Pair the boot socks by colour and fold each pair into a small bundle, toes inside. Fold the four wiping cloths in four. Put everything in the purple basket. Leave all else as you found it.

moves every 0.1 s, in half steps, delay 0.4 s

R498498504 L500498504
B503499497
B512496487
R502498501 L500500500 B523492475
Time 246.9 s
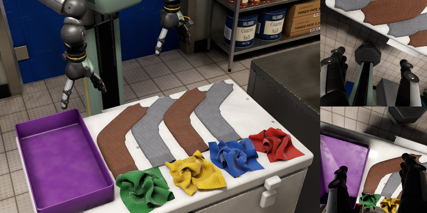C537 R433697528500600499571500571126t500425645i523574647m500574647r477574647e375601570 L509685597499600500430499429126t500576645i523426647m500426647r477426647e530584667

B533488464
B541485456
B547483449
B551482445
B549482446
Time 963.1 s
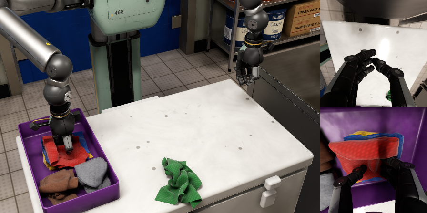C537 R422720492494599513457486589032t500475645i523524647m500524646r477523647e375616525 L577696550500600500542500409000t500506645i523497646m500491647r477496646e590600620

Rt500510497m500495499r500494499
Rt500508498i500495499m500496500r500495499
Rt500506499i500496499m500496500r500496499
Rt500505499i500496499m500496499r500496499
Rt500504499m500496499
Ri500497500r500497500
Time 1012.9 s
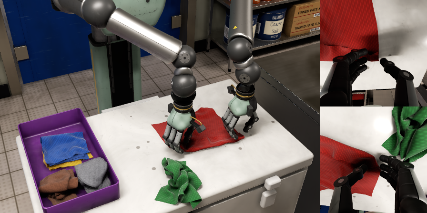C537 R517720495500600500428500431029t500476645i523523647m500523646r477522647e454618528 L567720512500600500596500529030t500525645i523477646m500477646r477477647e567620583

R493480502500530500500 L503478510500524500500
R490482503500534500500 L502480516500528500500
R487482506500534500500 L501482520500530500500e510494508
R484482507499534502500 L503482520500530500500e513496511
R483482506500532500500 L501484524502528501500
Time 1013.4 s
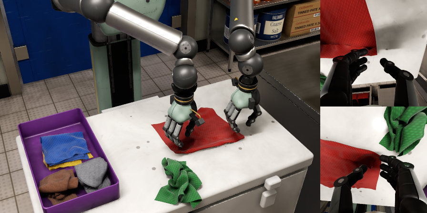C537 R517713495500600500420500441029t500476645i523523647m500523646r477522647e453615528 L568713512500600500598500519030t500525645i523477646m500477646r477477647e566616583

R480484507500532500500 L503484527502528501500
R478486507500534500500 L503484527500530500500
R479488509500534500500 L503488527500530500500
R480488507500532500500 L501488526500528500500
R479490509499532502500e489496496 L499490525500528500500
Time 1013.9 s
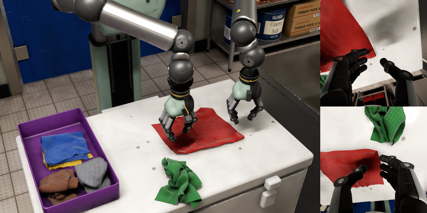C537 R514709496500600500405500469029t500476645i523523647m500523646r477522647e448614526 L569709517500600501600500492030t500525645i523477646m500477646r477477647e570612588

R480492507499534502500e492490499 L499492525500528500500e515502512
R484494509500534500500e490494498 L498494523500528500500e515506510
R483496511500534500500 L496496522502526501500
R481496510500532500500 L495494519500524500500
R481498510500532500500e488498498 L493496519500524500500
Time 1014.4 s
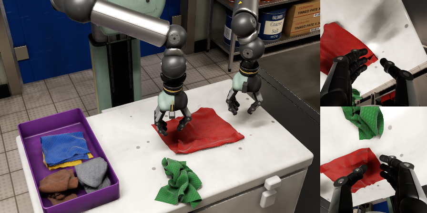C537 R508706498500600500400500500029t500476645i523523647m500523646r477522647e442613523 L570706524500600500594500465030t500525645i523477646m500477646r477477647e575607594

R481496510500534500500e491490501 L495496519500524500500
R482494512500534500500e490494498 L497496520500524500500
R482494512500534500500e487502495 L496496522500524500500
R482498512500534500500e487506495 L494496521502524501500e508502507
R482498512500534500500e488498498 L493496519502524501500e512510509
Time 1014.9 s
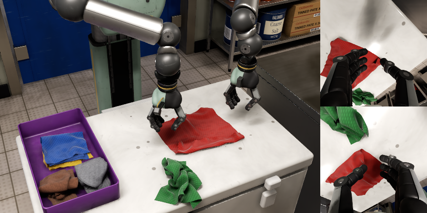C537 R504705500500600500405500532029t500476645i523523647m500523646r477522647e437611522 L569705529500600500582500443030t500525645i523477646m500477646r477477647e578606598

R480498512500532500500e489490500 L493498519500524500500e510508508
R482498514500532500500e487494499 L492498521500524500500
R481496516500534500500 L492496521500524500500
R481496516500534500500 L490496520500524500500
R482498514500530500500 L491498518500522500500
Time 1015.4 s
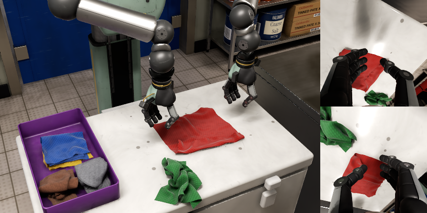C537 R500705503500600500420500560029t500476645i523523647m500523646r477522647e432610521 L568705534500600500567500426030t500525645i523477646m500477646r477477647e581605602

R488500508502520501500 L493498512500514500500
R497498503
R499498502
hold
hold
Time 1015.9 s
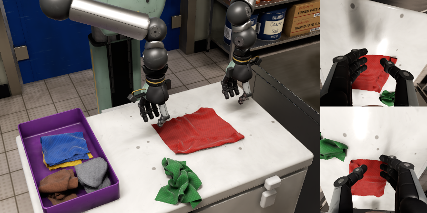C537 R495704506500600500441500581029t500476645i523523647m500523646r477522647e426609520 L566704538500600500550500413030t500525645i523477646m500477646r477477647e583604605

hold
hold
L497498501
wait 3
R514516503500504500500t500497500i500503500m500503500r500504500 L482516491502502501500t500503500i500497500m500497500r500497500
R531534503500510500500 L465534480502504501500
R537542504499512502500r500503500 L460542476502504501500
R535540503500512500500 L465540480500504500500
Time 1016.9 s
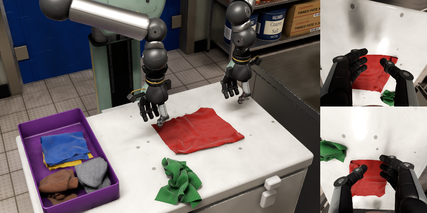C537 R495704506500600501442499582029t500476645i523523647m500523646r477522647e426610520 L566704538500600500549500413030t500525645i523477646m500477646r477477647e583604605

R528534504500510500500 L472534485500504500500
R522530504500510500500 L475530488502504501500
R514526503500510500500 L483526494
R506526502502508501500 L490524498500502500500
R502522501500506500500 L494522500499502502500
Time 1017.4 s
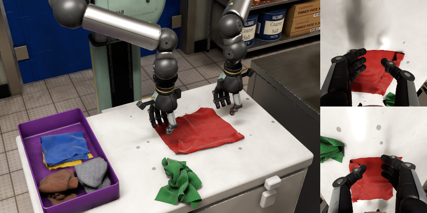C537 R504714507499600501450499586035t500473645i523526647m500526646r477526647e435616520 L558714533499600502547502412036t500527645i523474646m500474646r477474647e579608597

R499520502 L497520501
R499518502 L499518502
R497516501 L499516502
R497512501 L499512502
R497510501 L499510502
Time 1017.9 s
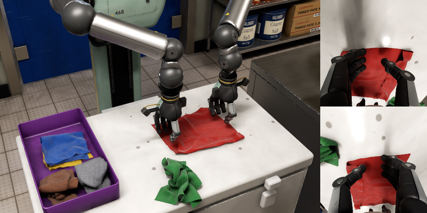C537 R507721507499600502456498590035t500473645i523526647m500526646r477526647e440621521 L555721531498600503545503411036t500528645i523474646m500474646r477474647e576613593

R499506504
hold
L497498503
hold
hold
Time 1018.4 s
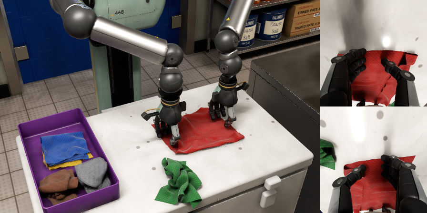C537 R507725507499600502456498590035t500473645i523526647m500526646r477526647e440624521 L555725531498600503545503411036t500528645i523474646m500474646r477474647e577616592

R497500501 L497500501
R497502501 L497502501
R497504501 L499504502
R497504501 L499504502
R499504502 L499502502
R499504502 L497502501
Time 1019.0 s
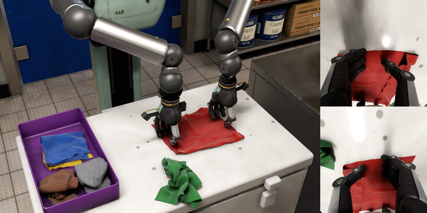C537 R507725507499600502456498590035t500473645i523526647m500526646r477526647e440624520 L555725532498600502545503411036t500528645i523474646m500474646r477474647e577616592

R499506504 L497502501
Rt500501501i500498500m500498500r500498500 L499504502t500498500i500501500m500501500r500502500
Rt500502500i500498499m500499500 L499504502
Rt500506499i500496499m500497499r500496499 Lt500495499i500503499m500503499r500503499
Rt500511497i500494498m500495499r500494498 Lt500501500i500499500m500500501r500501500
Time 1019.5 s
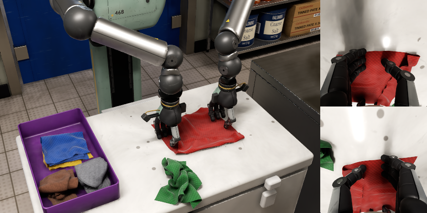C537 R507726507499600501456499590035t500473644i523526647m500526646r477526647e441625520 L555726532498600502545503411036t500527645i523474646m500474646r477474647e577617592

R497504503t500509498i500495499 Lt500497500i500502500m500502500r500502500
Rt500505499r500497500 Lt500493498i500503499m500503499r500504499
Rt500500501 Lt500491498i500505499m500505499r500505499
R499504502i500499501 Lt500493498
Rt500497502i500500501m500500501 Lt500498500i500502500m500502500r500502500
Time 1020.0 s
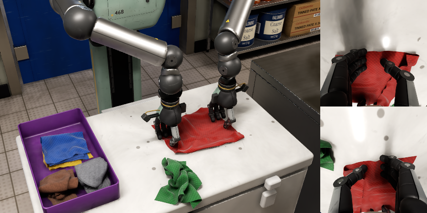C537 R507727507499600501456499590025t500480643i523521646m500522646r477521646e441625520 L555727531499600502545502411032t500525644i523476646m500475647r477477646e577617592

R497504503 Lt500501501
L499502502t500502502i500500501
Lt500503502r500500501
hold
L500504500
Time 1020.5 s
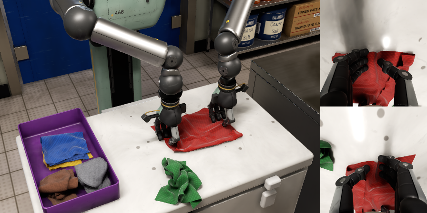C537 R507727507499600501456498590020t500482643i523519646m500520646r477519646e441625520 L555727532498600502545503411021t500518642i523480645m500480646r477481646e577618592

Rt500497501 Lm500500501
Rt500496501 Lr500499500
L499502502
Ri500501501r500501501
Rt500498502i500499501m500500501r500500501 Lt500502501i500501500m500501500r500501500
Rt500498501 Lt500501501r500501500
R497504501t500503500i500497499m500498500r500498500 Lt500497500i500502500m500502500r500502500
Rt500507498i500494498m500495499r500495499 Lt500493498i500504499m500505499r500504499
Rt500509498i500494498 Lt500492498i500505499r500505499
Rm500495499r500495499 Lt500493498m500505499r500505499
Rt500505498i500497499m500496499 Li500504499m500504499
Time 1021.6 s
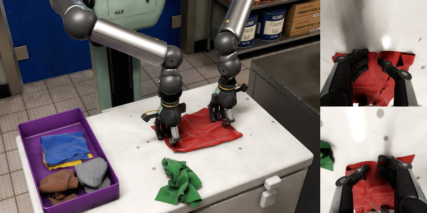C537 R507727507499600501456498590020t500481644i523519647m500519646r477519647e441625520 L555727532498600502545503411021t500518644i523480646m500480646r477481646e577618592

Rt500504499i500497499m500496499r500497499 L499502502t500496499r500503499
Ri500497500m500497500r500497500 Li500503500m500503500r500503500
R499504502r500498500 Lt500497500i500502500
Rt500502500i500498500m500498500r500498500 L500502500i500502500m500502500
Rt500502500i500498500 Lt500497500i500502500m500503500r500502500
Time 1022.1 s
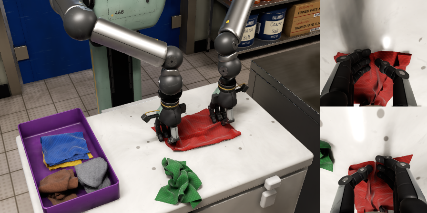C537 R507727507499600502456498590007t500489642i523513645m500514645r477514645e441625520 L555727532498600503545503411008t500511642i523485645m500485645r477487645e577618591

Rt500501500i500499500 Lt500498500
Rt500500501m500499501r500500501 Lt500500501m500501500
Lm500502500
R499506502t500503499i500499500m500498500r500498500 Lt500497499i500502500m500503500r500502500
R499506502t500504499i500498500m500497500
R499504502 Lt500496499i500503500m500504500r500502500
Rt500504499i500498500m500497500r500498500 Lr500502500
Rm500496500
Rt500505499i500498500 Lt500495498i500502499m500505499
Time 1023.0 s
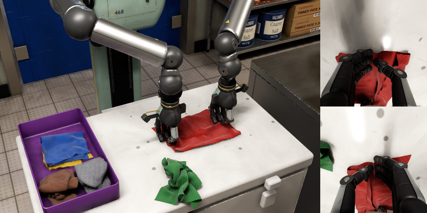C537 R507727507499600502456498590001t500492642i523509645m500511645r477509645e441626520 L555727532498600502545503411001t500507642i523490645m500489645r477492645e577618591

Rt500505498r500498499 Lr500502499
Rm500495499
Rt500506498i500498500r500498500 L499502502
R497504501 Lr500501500
hold
Rm500494499r500498500
Rr500498499
Rt500506497i500499499
Rm500493498
R497502503 L500498500
R497496503 L500494500
R499492502 L499490502i500501500r500501500
R499486502 L497484503
R499480504 L497480503i500501500
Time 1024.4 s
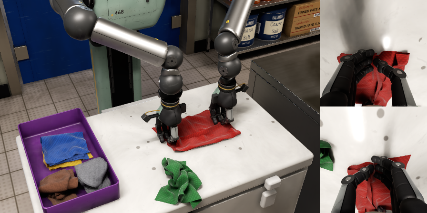C537 R507727507499600502456498590000t500493643i523504644m500511646r477505645e441625520 L555727532498600502545503411000t500507642i523493645m500489646r477494645e577618591

R497478503 L499480504t500495498m500505498r500501500
R497478501 L499478502i500501500
R498476499 L500476500501502498500m500506498
R499470502 L500470500
R499466504 L497466501498500499500
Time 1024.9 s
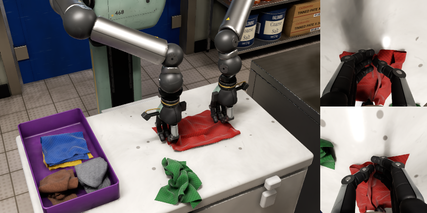C537 R507724507499600502456498590000t500493643i523503644m500511646r477505644e440623520 L555724532498600502545503411000t500506642i523493644m500489646r477495645e577616593

R499462504 L497460501498500499500r500501500
R497460503498500499500e502468507 L499458502
R497458501498502499500e502456511 L500458500498502499500
R499454502 L500454500i500501500
R499456504 L499456502499500497500
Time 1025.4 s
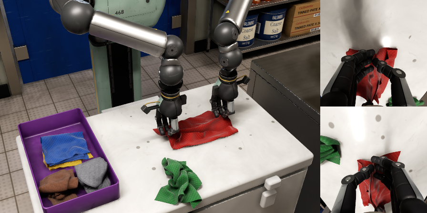C537 R507716507499600502456498590000t500493643i523503644m500511646r477505644e439619521 L555716531499600502544502410000t500505642i523494644m500489646r477495645e577611594

R499458504 L500456500
R497460501e500470511 L498460499
R496462500e503464514 L496462499500502500500
R494462500e498468512 L493462497
R490462498 L491462496
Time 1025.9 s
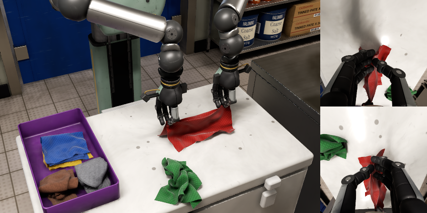C537 R507706507499600501457499590000t500493643i523503644m500511646r477505644e438611523 L555706531500600501543500410000t500505642i523495644m500489646r477496645e577606597

R485464494 L487464495
R483464494 L483464494
R481464493 L480464490
R479466494498500499500e486474509 L479466492
R477466493e486466514 L478464491e476480491
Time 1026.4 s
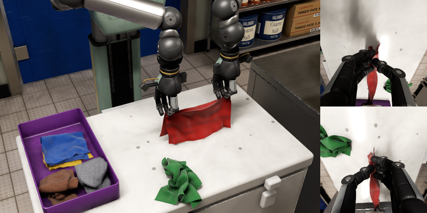C537 R506696507499600501457499590000t500493643i523503644m500511646r477505644e437602525 L554696530500600501542500409000t500505642i523495644m500489646r477496645e575600598

R478466491e489472513 L479466492
R486478497 L486480497
hold
hold
hold
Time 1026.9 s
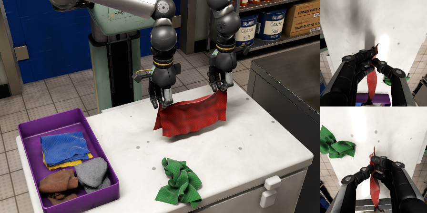C537 R500686504500600500457500590000t500493643i523503644m500511646r477505644e431594528 L549685527500600501542500409000t500505642i523495644m500489646r477496645e569594596

hold
L497498501498500499500
L497498501
hold
hold
